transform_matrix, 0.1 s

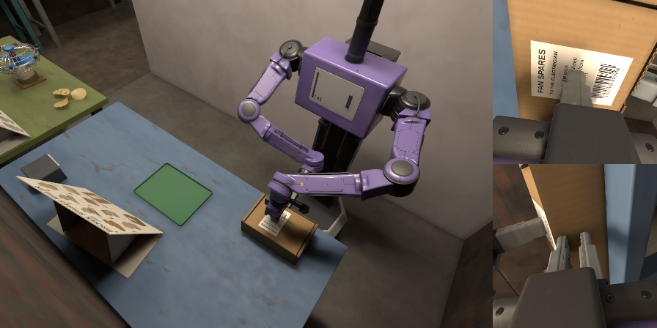R 450 73 58, 92 11 -38, -37 -4 -93, 16. L 549 84 89, 1 0 -100, -99 -11 -1, 0. Base. Camera 1015 334 1017, -49 -42 -77, -67 74 2
right matrix: 0.119 -0.374 0.920 0.450 -0.993 -0.044 0.111 0.073 -0.001 -0.926 -0.377 0.058; gripper: 0.016
left matrix: 0.114 -0.993 0.012 0.549 -0.994 -0.114 -0.001 0.084 0.002 -0.012 -1.000 0.089; gripper: 0.000
base: 0.000 0.000 0.000

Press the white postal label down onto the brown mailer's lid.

right matrix: 0.119 -0.374 0.920 0.452 -0.993 -0.045 0.111 0.074 0.000 -0.926 -0.377 0.058
left matrix: 0.114 -0.993 -0.005 0.514 -0.993 -0.114 -0.003 0.081 0.002 0.006 -1.000 0.083
base: 0.000 0.000 0.001
